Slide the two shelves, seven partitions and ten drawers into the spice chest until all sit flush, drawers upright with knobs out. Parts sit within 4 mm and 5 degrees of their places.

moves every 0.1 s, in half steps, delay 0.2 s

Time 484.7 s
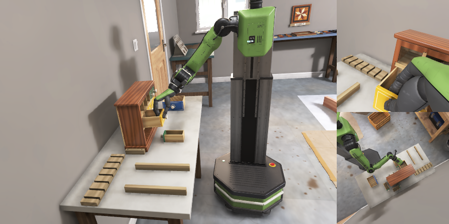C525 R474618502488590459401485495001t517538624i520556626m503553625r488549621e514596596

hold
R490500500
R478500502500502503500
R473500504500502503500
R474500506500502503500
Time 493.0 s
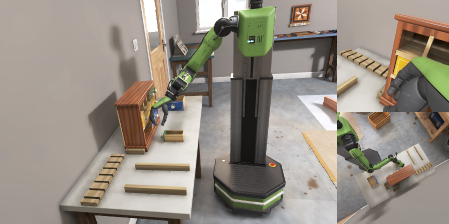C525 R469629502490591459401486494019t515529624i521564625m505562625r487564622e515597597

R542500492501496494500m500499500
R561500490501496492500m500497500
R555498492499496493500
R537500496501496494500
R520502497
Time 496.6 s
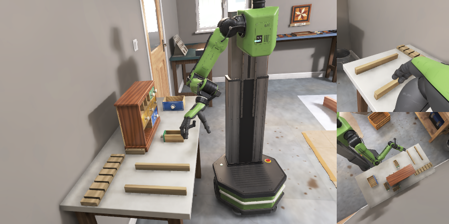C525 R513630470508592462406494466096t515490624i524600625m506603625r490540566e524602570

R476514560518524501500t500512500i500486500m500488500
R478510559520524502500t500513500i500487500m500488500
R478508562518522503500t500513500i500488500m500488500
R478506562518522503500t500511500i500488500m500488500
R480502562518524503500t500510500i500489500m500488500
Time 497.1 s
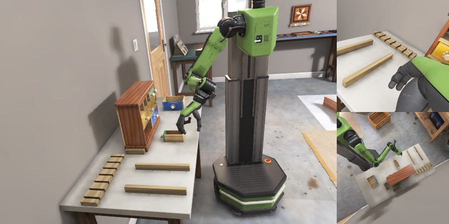C525 R507633486501597477401498486053t515511624i524576625m506583625r490540566e521600574

R480500562518524506500t500509500i500496500m500488500
R480498562518524506500t500510500i500497500m500493500
R484498559518524506500t500503500m500495500
R488510548515520503500t500504500m500497500
R491524533512514498500
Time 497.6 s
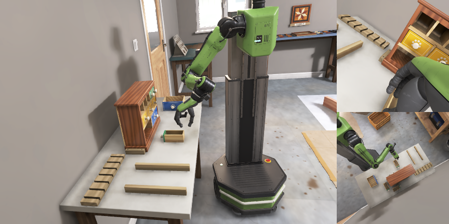C525 R501634504493600493400493507025t515526624i524565625m506567625r490540566e517597578

R495532517507510497500t501511497i499495499m500495498r500500498
R499530506505506496500t500503500i500499500m500499500r499500500
R500516500t501508498i499496499m500496499r500500498
R500504500t500496501i500502501m500502501r500500501
hold
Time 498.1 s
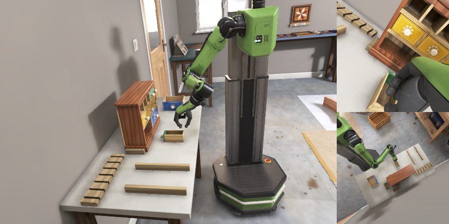C525 R500640510494600502402494517014t515533623i524562625m506562625r490540565e519598579

hold
R497520505500500500500
R492540512499502498500
R492550512499502496500
R495550507499500496500
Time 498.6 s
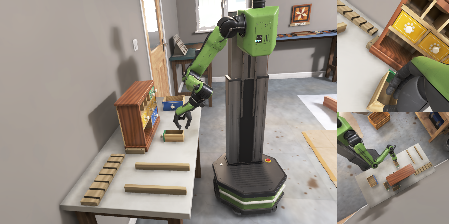C525 R499643511495600502402495517019t515530624i523563626m506564625r490540566e519598580

R497544503499500496500
R500532500497500497500
R501516502
R501504502
R500500500500500500500
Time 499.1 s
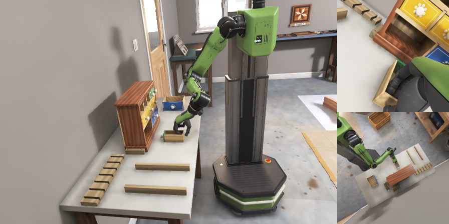C525 R498654512499600500402499518019t515530624i523563626m506564625r490540566e522600582

hold
Rt500503500i500495499m500496500
Rt500504500i500494499m500495500
Ri500495500
Rt500503500i500496500m500495500
Rt500503500i500496500m500495500
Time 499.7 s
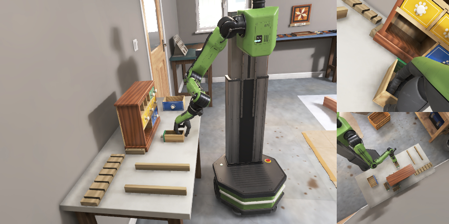C525 R498655513499600500402499518012t515533624i523559625m506560625r490540566e522600582

Ri500495500m500495500
Rt499503500i500496500m500495500
Rt499503500i500496500m500495500
Rt500504500i500499500
Rt501507498i499496499m500497498r500500499
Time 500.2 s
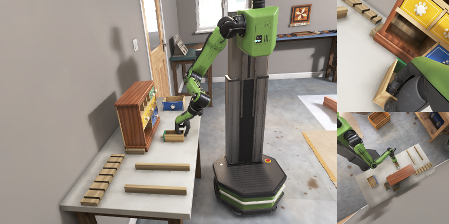C525 R498655513499600500402499518002t515536624i524553625m506554626r490540566e522600582

Rt502516493i498492496m499493495r500500497
Rt503523490i497489495m499490493
Rr500500497
Ri497489496m499489495r500500497
hold
Ri498489495r500500497
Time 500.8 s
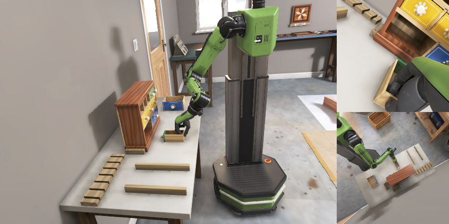C525 R498655513499600500402499518000t515538624i523552625m507552625r490540563e522600582

hold
Rt504522491m499490494r500501498
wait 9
R502494499
R502482499e500482500
R500466500e500464500
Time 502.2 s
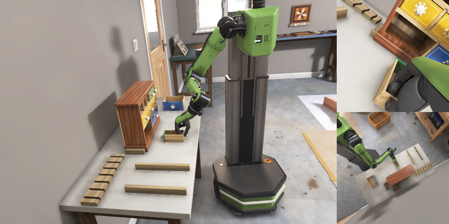C525 R498654513499600500402499518000t515538624i524551625m505552625r490541559e522600582

R500454500e500454500
R501450502e498454501
R500454503e498454501
R498466501e500462500
Re500480500
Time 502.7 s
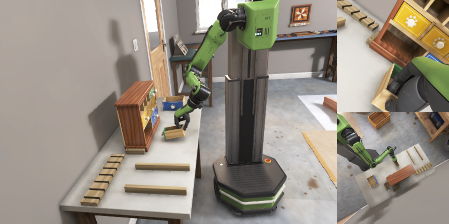C525 R498644512499600500402499518000t516539624i524552625m505552625r490541559e522591582

R500496500
hold
hold
hold
R500494500
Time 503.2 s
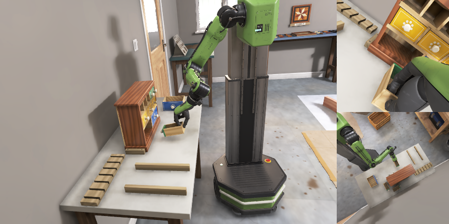C525 R498641512499600500402499518000t516539624i524552625m505552625r490541559e522587582

R500482500e500484500
R500466500e500466500
R500452500e498456501
R501446502e497454500
R498444501e497452500
R498452501e497454500
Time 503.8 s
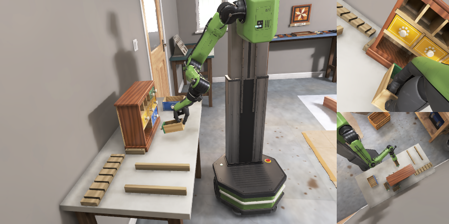C525 R498635512499600500402499518000t516539624i524552625m505552625r490541559e522581582

R498464501e501458502
R501482502e503472500
R501494502
hold
hold
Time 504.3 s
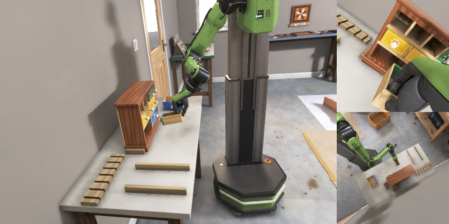C525 R498624512499600500402499518000t516539624i524552625m505552625r490541559e522569582

hold
R497504503500492500500
R495512504501482502500
R494516505501478502500
R494516505500476500500
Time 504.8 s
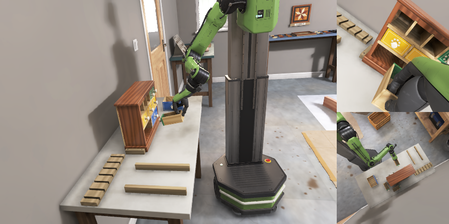C525 R498624513499600500401499516000t516539624i524552625m505552625r490541559e522569583

R495514507500476500500
R496512508501478502500
R498512507501478502500
R499514506500476500500
R499514506500476500500
